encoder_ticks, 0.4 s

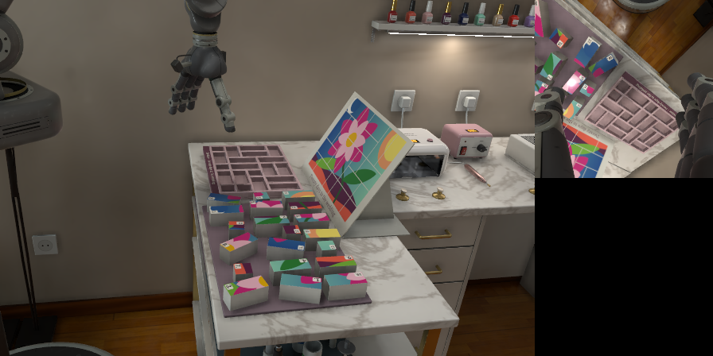R joints 11 24 -1 117 -11 45 -114, 521 -99 273, 0 0 -100, 0 100 0, 152, tips 0 -92 176, 30 90 178, 0 90 178, -30 90 178. Torso joints 868. Base. Camera -312 -1034 717, 68 58 -44, 67 -74 6
2177,2322,2037,3380,1923,2561,745,152,0,-92,176,30,90,178,0,90,178,-30,90,178,868,0,0,2048

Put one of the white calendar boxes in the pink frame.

2177,2319,2037,3383,1922,2561,745,152,0,-92,176,30,90,178,0,90,178,-30,90,178,868,101,-2,2028
